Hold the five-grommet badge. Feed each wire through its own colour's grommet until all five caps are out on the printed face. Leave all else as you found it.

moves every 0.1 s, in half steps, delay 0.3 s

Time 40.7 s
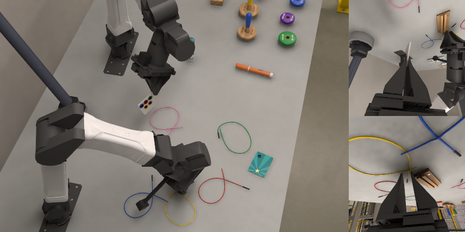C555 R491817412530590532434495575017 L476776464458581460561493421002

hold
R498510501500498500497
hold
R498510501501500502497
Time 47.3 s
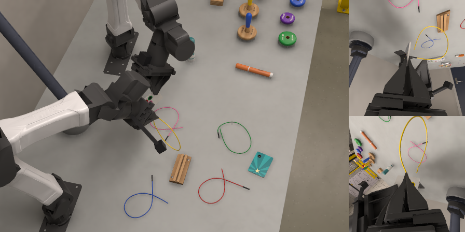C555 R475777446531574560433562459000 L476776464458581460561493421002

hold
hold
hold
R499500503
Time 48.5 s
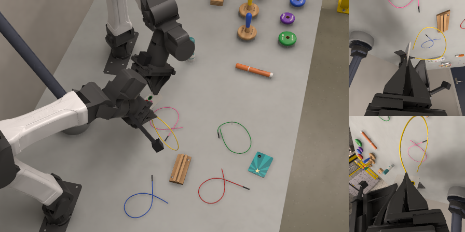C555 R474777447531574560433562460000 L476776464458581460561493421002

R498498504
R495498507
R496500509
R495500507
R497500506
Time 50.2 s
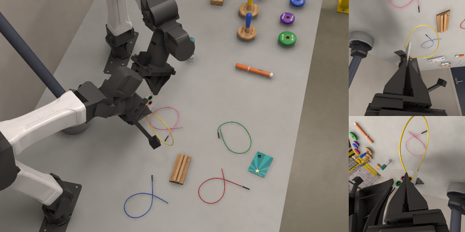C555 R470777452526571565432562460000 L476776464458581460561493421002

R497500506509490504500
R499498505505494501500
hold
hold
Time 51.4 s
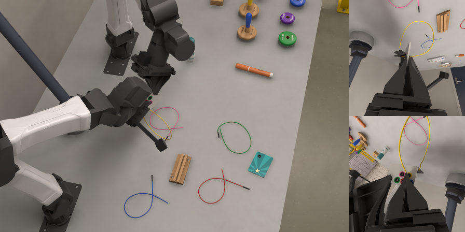C555 R469778454513563576433562460000 L476776464458581460561493421002

hold
hold
R498496501
R494488497
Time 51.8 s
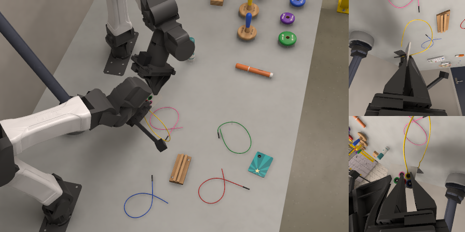C555 R469778454513563576433562460015 L476776464458581460561493421002

R484478489500500500500
R472462477
R467456468496506505500 L499498503
R480476477491520519500 L501496513500494500500
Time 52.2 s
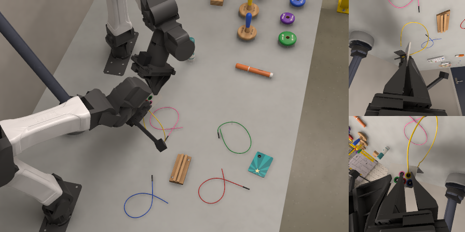C555 R468777454513563576433562460018 L476776464458581460561493421002

R499502491484536532500 L502492527502484499500
R520526507479548540500 L501486546501470497500
R532540516479552543500 L503482565502458496500
R538550522478554541500 L506476585502448496500
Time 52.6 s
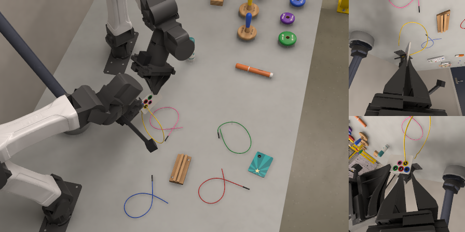C555 R464771449514566574428558462018 L476776465458581460562493422002

R540554525477554539500 L509474599503444498500
R540556525477556536500 L510470603503442498500
R539556523477558532500 L510470603503440498500
R540558525475560529500 L510470601502438499500
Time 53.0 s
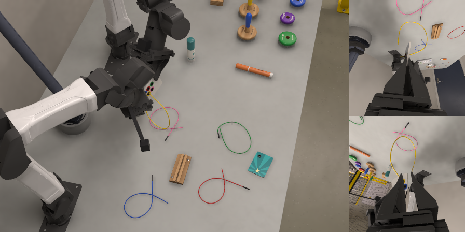C555 R469777452516578560407532483018 L477772476470582452579492439002

R540560525474562527500 L508474597501440502500
R541564522473562525500 L505478592501444502500
R539566519470558524500 L503482584501450502500
R527570514469544525500 L502486563501462502500
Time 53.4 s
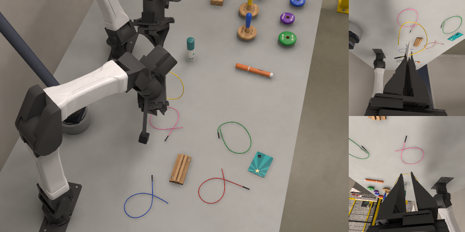C555 R477788457517589541402512516018 L479767495493583445596491473002

R514568508467528526500 L500492544501476502500
R501556502473514525500
R496538498481506518500 L497498511500496500500
R495520496488502512500
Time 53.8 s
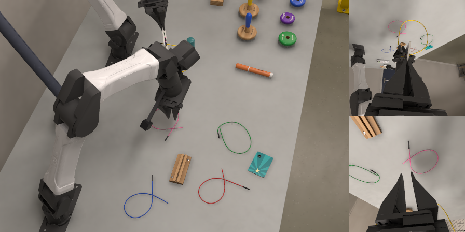C555 R485800462513597519413503549018 L481763510511583445599491506002

L497498499
hold
hold
hold
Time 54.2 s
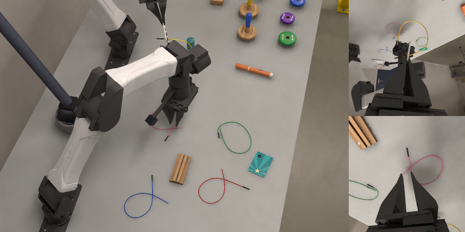C555 R485808462502600505416499554018 L481763513514583446599491512002

hold
hold
hold
hold
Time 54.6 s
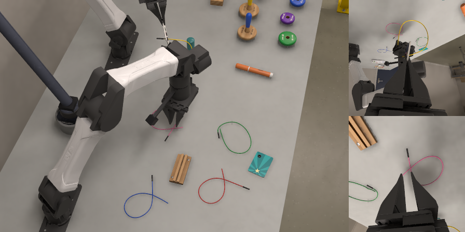C555 R485808462501600505416498554018 L481763513514583446599491511002

hold
hold
R493510495
R485520490498502501500
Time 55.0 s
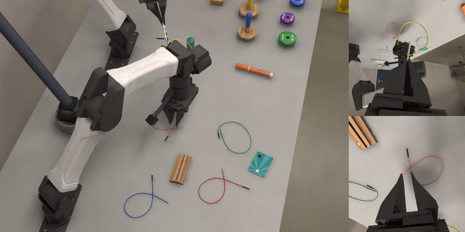C555 R485808462501600505416498554018 L481763513514583446599491511002

R481526488498502501500
R483528487498502501500
R488528491
R494528497
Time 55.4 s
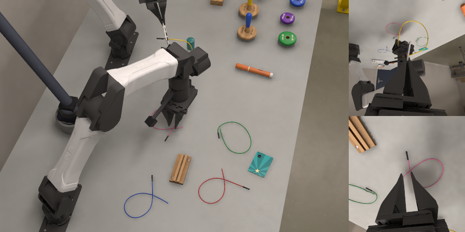C555 R483810461500600504416498554018 L481763513514583446599491511002

R498524501
R502522503
hold
hold
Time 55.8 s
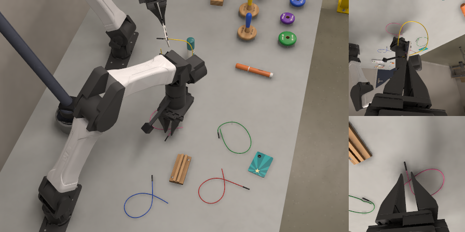C555 R481815459499600503416498554018 L481763513514583446599491511002

R505502509
R509498516
R516496528
R517498534
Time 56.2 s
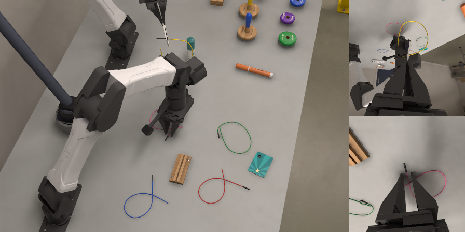C555 R481817459500600503416498554018 L481763513514583446599491511002

R512508525
R504514511
hold
R502512503
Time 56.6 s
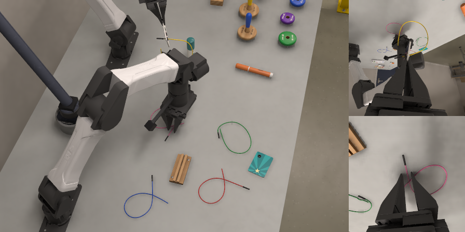C555 R483817463500600503416498554018 L481763513514583446599491511002

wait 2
R501510502500500500497
hold
R498510501500500500497
hold
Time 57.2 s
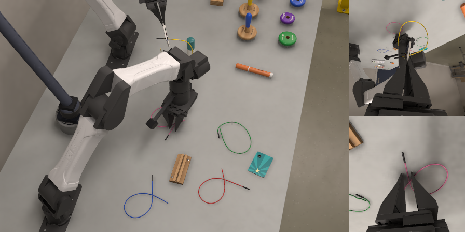C555 R484817464500600503416498554018 L481763513514583446599491511002

R498510501501500502497
hold
R497510502501500502497
hold
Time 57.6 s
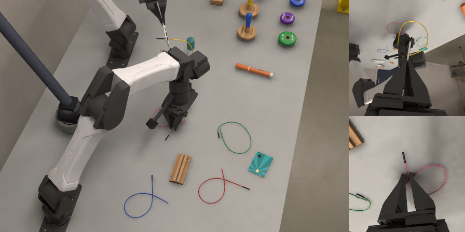C555 R484817464501600503416499554010 L481763513514583446599491511002

R498510501499500503497
hold
hold
R499498503500500500500
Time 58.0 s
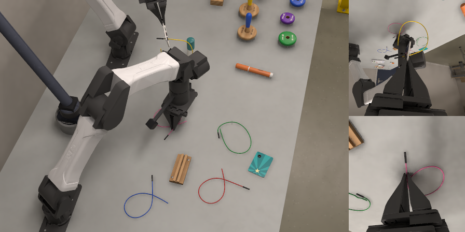C555 R484817464501600503416499554000 L481763513514583446599491511002

R499482503503500498500
R499456503510500489500
R498428504518504480500
R501416497525516476500
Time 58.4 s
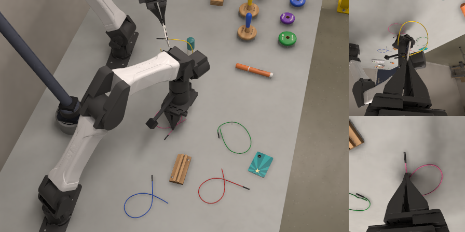C555 R484817464500600503416499554000 L481763513514583446599491511002

R505418485529532478500
R507430480529548486500 L497502490500508500500
R508446474526560494500 L493506476500516500500
R505458474526566501500 L494512455500528500500
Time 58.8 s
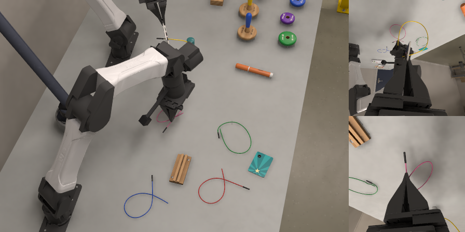C555 R484804464513598514419502559000 L481763513514583446599491511002

R503460470529568502500 L498516437500540500500
R505460469529566502500 L496520419500550500500
R508460470530564503500 L491524406500556500500
R509460472532564502500 L490526397498560501500
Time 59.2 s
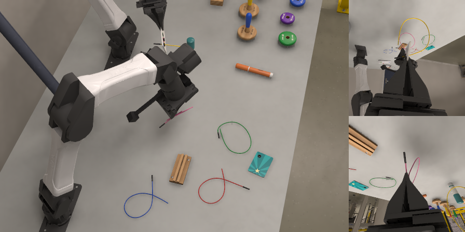C555 R485794459524594523448492585000 L480764507506583445600492498002

R510458469533566504500 L493524393497560502500
R510458466534566503500 L493524393496560500500
R508458465534564503500 L492522396494560501500
R506458466534562503500 L491520406494556501500
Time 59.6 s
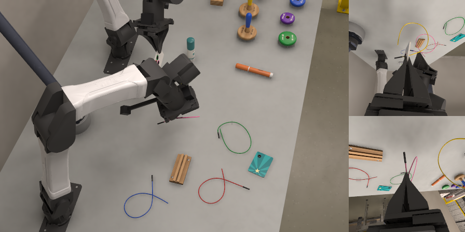C555 R486787452534590528487475596000 L478769490485584447592493462002

R507458468537562504500 L492518415494552501500
R507460468539560503500 L492516435497540502500
R505460469539560503500 L494512455497528502500
R498468480536552502500 L495506475498514501500
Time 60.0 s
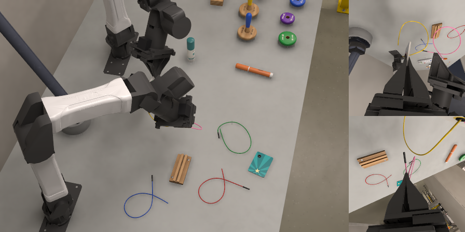C555 R488779445544584531527455585000 L477773472466582455572492431002

R488478495532542502500 L497502488
R479494515520526502500
R472506528510514501500
R473510532 L499500498498502501500
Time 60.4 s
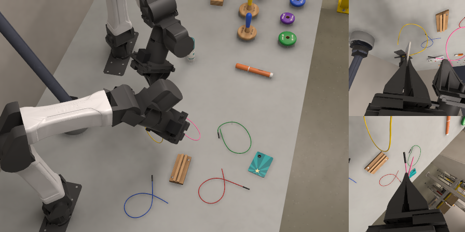C555 R488773441554578532554439558000 L476775465459582460560492421002

R479508528
R490504518
hold
hold
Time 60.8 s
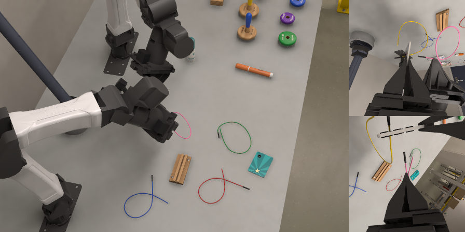C555 R482774445555577532560436549000 L476775465458582460560492421002

hold
hold
hold
R503496501499500498500
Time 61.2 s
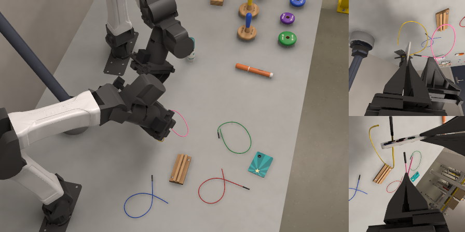C555 R481775447555577532560436549000 L476775465458582460560492420002

R502496503498498497500
R500492507495494496500
R498492508494490497500
R497492506494490497500
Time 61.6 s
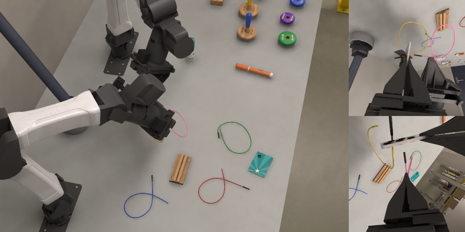C555 R481774447555577532559436549000 L476775465458582460560492420002

R498496504
R498498504497496499500
hold
hold
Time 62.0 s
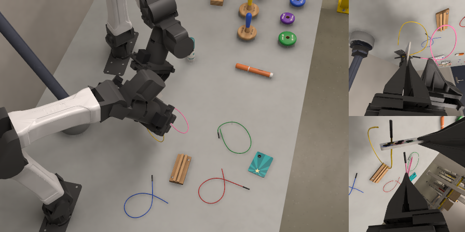C555 R481773448556576533555437554000 L476775465458582460560492420002

R499502498
hold
R496504500
R494504501
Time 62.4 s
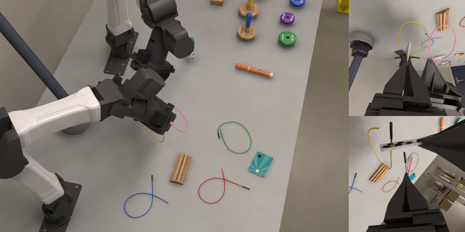C555 R481773449555576533555437555000 L476775465458582460560492420002

R492504502
R492502502
hold
hold
hold
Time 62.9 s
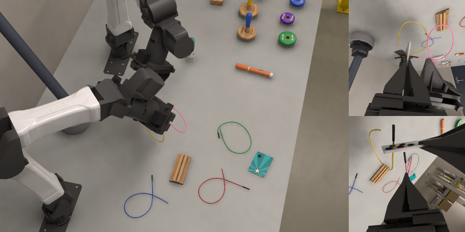C555 R480773449555577533554437555000 L476775465458582460560492420002

R498502501
hold
R496500505
R493500509
R492500510
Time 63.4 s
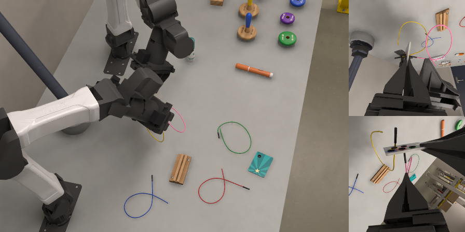C555 R479773450555577533554437556000 L476775465458582460560492420002

R493502509
R497502506
hold
hold
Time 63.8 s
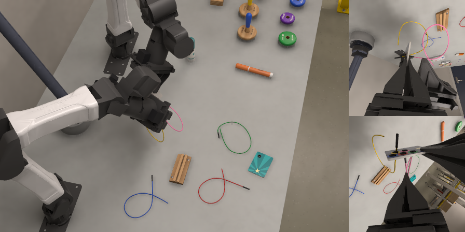C555 R478773451555577533554437556000 L476775465458582460560492420002

hold
R497500506
R490502515
R487504521
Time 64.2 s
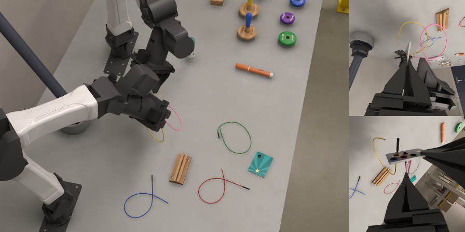C555 R477774452555577533554437556000 L476775465458582460560492420002

R485504522
R485504522
R487502521
R491500517
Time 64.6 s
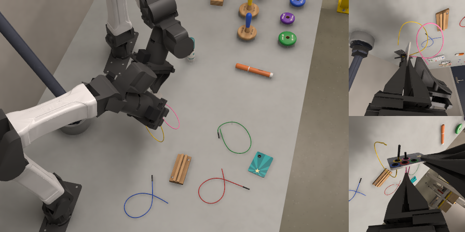C555 R475774454555577533554437556000 L476775465458582460560492420002

hold
hold
hold
R503500501500500500518
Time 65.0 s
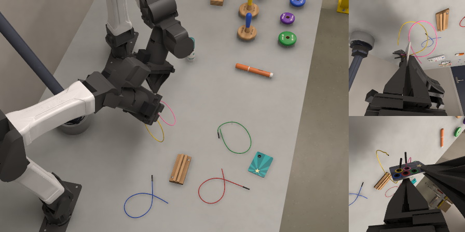C555 R473775458555577533554437556000 L476775465458582460560492420002

hold
hold
hold
hold
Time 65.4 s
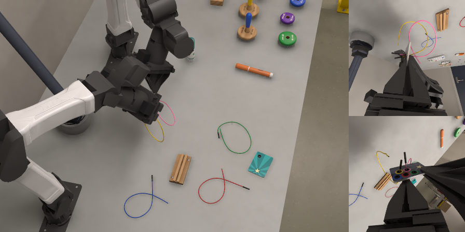C555 R473775458555577533554438556006 L476775465458582460560492420002

R495490496
R485478490
R473460481
R469450474496496500500 L497500499
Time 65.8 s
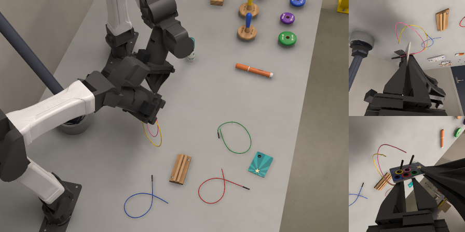C555 R473775458555577533554438556018 L476775465458582460560492420002

R495466464484478496500 L497500502498500504500
R529496455470460492500 L495500503493496509500
R562526459463448489500 L491496508488492514500
R581544471462442490500 L489492509482490517500
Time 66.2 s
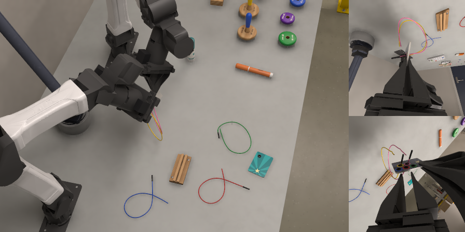C555 R469769455554577533554438557018 L476775465458582460560492420002

R588554492463440489500 L488492512479488519500
R590556515465438488500 L490494511479486519500
R591558528468436489500 L492494510482488517500
R589558534470436488500 L496494505488492512500
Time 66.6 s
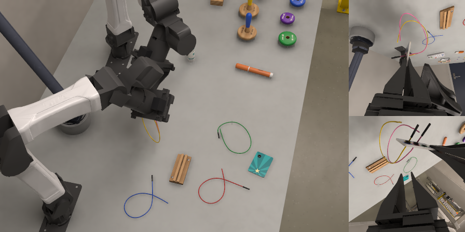C555 R476770449550580532533448578018 L475775466455577455563492423002

R588558536471434489500 L498496501492496507500
R588556536471434489500
R588562539472434488500
R583568535473436490500 L499498498498498501500
